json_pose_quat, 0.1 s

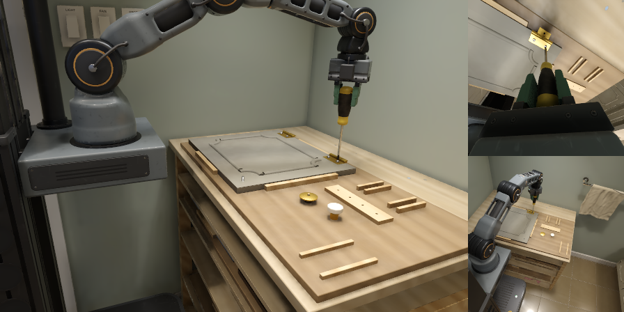R 655 -109 206, -1 0 -100, 65 -76 -1, 32. Base. Camera 50 -822 362, 36 87 -33, 93 -37 1
{"arm": {"position": [0.655, -0.109, 0.206], "rotation": [0.002, -0.939, -0.344, 0.005], "gripper": 0.032}, "base": [0.000, 0.000, 0.000]}

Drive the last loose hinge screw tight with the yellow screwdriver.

{"arm": {"position": [0.656, -0.109, 0.206], "rotation": [0.004, -0.825, -0.565, 0.006], "gripper": 0.001}}
